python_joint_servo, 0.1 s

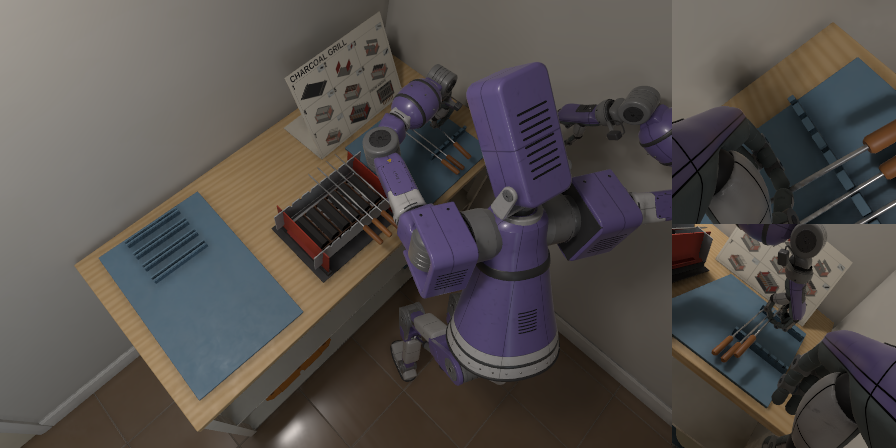R joints 113 105 -58 138 111 -71 2, 321 -287 252, 0 0 -100, 82 57 0, 28, tips 15 25 124, 23 69 125, 6 68 125, -10 40 66. L joints 107 8 -78 67 78 -79 -3, 559 -52 89, -16 30 -94, -47 82 34, 0, tips 18 -38 106, 19 -52 108, 7 -44 66, -10 -42 58. Torso joints 426. Base. Camera -273 512 1222, 44 -12 -89, -24 -97 1
right.servo_j([1.966, 1.825, -1.012, 2.405, 1.942, -1.241, 0.037])
right.gripper.move(0.028)
right.move_thumb(0.015, 0.025, 0.124)
right.move_index(0.023, 0.069, 0.125)
right.move_middle(0.006, 0.068, 0.125)
right.move_ring(-0.010, 0.040, 0.066)
left.servo_j([1.869, 0.146, -1.368, 1.174, 1.362, -1.371, -0.050])
left.gripper.move(0.000)
left.move_thumb(0.018, -0.038, 0.106)
left.move_index(0.019, -0.052, 0.108)
left.move_middle(0.007, -0.044, 0.066)
left.move_ring(-0.010, -0.042, 0.058)
torso.move(0.426)
base.move(0.000, 0.000, 0.000)

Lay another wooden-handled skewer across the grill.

right.servo_j([1.967, 1.823, -1.009, 2.406, 1.942, -1.244, 0.039])
left.servo_j([1.914, 0.258, -1.308, 1.341, 1.415, -1.438, 0.003])
left.move_thumb(0.019, -0.047, 0.101)
left.move_index(0.022, -0.041, 0.101)
left.move_middle(0.007, -0.044, 0.065)
left.move_ring(-0.010, -0.042, 0.057)
